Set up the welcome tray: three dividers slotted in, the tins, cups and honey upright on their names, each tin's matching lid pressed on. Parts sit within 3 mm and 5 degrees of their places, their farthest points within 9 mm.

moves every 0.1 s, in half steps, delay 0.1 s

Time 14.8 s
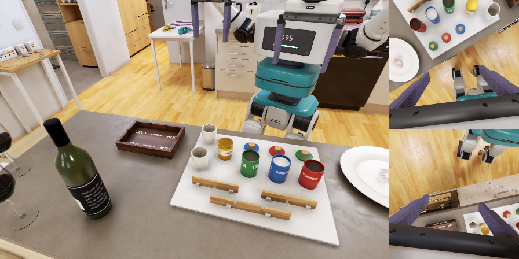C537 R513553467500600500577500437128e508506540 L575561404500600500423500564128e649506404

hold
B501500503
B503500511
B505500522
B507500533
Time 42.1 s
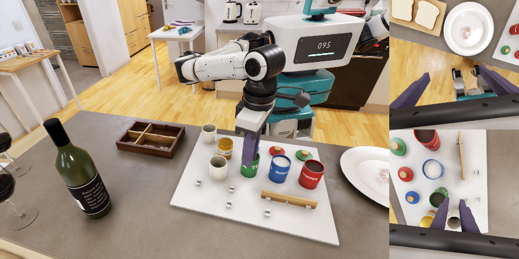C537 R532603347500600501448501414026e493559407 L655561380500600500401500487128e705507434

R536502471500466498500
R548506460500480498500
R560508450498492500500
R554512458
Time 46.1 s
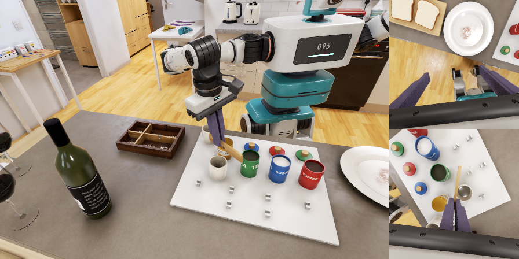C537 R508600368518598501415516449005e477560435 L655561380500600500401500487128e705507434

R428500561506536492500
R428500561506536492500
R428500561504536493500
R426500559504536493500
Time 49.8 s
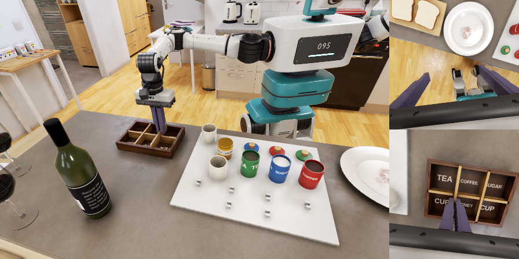C537 R462622407500600499404500530005e476555482 L655561380500600500401500487128e705506434

R500520500
R500514500
R500510500
hold
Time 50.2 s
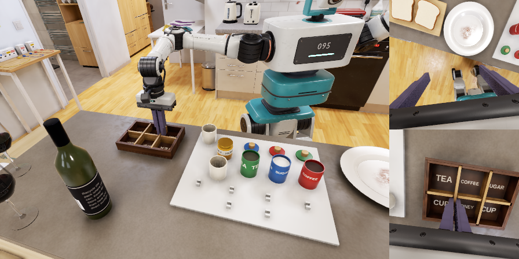C537 R462624407500600500404500530005e476554481 L655561380500600500401500487128e705507434

hold
R500504500502500500521
R500502500
hold
hold
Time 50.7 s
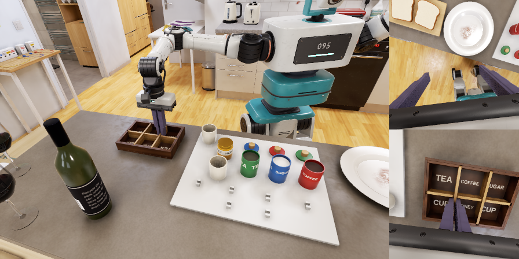C537 R462624407499600500404499529005e476554481 L655561380500600500401500487128e705507434

hold
hold
hold
hold
R502478500
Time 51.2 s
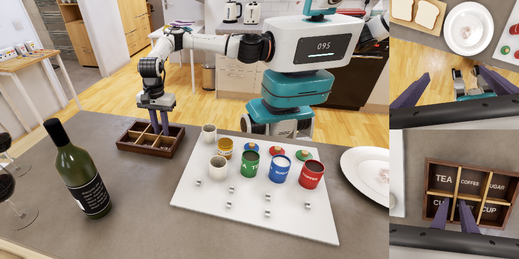C537 R462624407500600500404500530026e476554481 L655561380500600500401500487128e705507434

R505454497
R520432489
R536420479
R552428469500496500500e491506463
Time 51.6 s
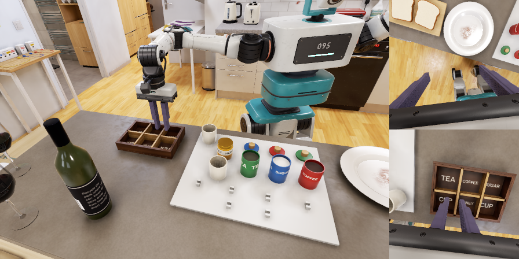C537 R466610405500600500404500530026e476554479 L655561380500600500401500487128e705507434

R565444462500490500540e491504453
R574464457500480500540
R580480456500470498540
R585490451500470498540
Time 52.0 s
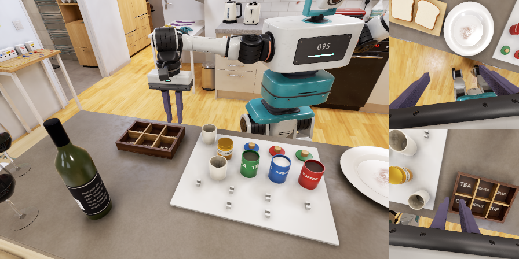C537 R482601396500600500401500515032e474555468 L655561380500600500401500487128e705507434

R590496447500474500536
R594500446500476500500
R592500447501478498500
R592500447500478498500
